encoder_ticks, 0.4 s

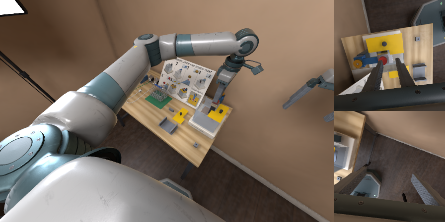R joints 83 45 -62 90 -95 113 -137, 647 -337 315, 0 0 -100, 0 -100 0, 128. L joints 91 15 -83 89 91 -97 -27, 618 0 267, 0 -1 -100, -98 20 -1, 36. Torso joints 735. Base. Head 28 51. Camera 123 33 675, 55 30 -78, 47 -88 0
2993,2561,1346,3075,963,3336,488,128,3087,2216,1104,3066,3082,946,1745,36,735,0,0,2048,2369,2626

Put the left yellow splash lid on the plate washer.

2995,2561,1347,3074,965,3339,487,128,3052,2358,1089,3159,3060,970,1693,36,732,0,0,2048,2369,2626
